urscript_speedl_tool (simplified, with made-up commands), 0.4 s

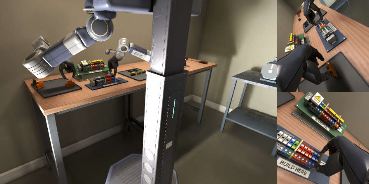R -173 342 1159, -1 100 1, -63 -2 78, 23, tips 15 19 124, 15 71 126, 6 45 63, -11 43 56, -22 42 51. L -432 334 1021, 3 100 2, -78 4 -62, 22, tips 15 -21 124, 15 -73 126, 7 -43 74, -10 -40 66, -21 -39 59. Base. Camera 1235, 1 39 92, 100 -3 0

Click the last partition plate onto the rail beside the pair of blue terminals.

right: speedl(in_tool([-0.001, 0.001, -0.008, 0.00, 0.00, 0.00]), a=5)
right: rq_move(176)
right: set_thumb([0.000, -0.019, 0.002])
right: set_index([0.000, 0.022, 0.000])
right: set_middle([0.000, -0.001, 0.004])
right: set_ring([0.000, 0.000, 0.000])
right: set_little([-0.001, -0.003, 0.001])
left: speedl(in_tool([0.001, 0.003, 0.051, -0.02, -0.02, 0.00]), a=5)
left: rq_move(211)
left: set_thumb([-0.003, -0.009, 0.002])
left: set_index([0.000, 0.015, 0.000])
left: set_middle([0.000, 0.000, 0.000])
left: set_ring([0.000, 0.000, 0.000])
left: set_little([0.000, 0.000, 0.000])
set_base([0.000, 0.000, 0.000])
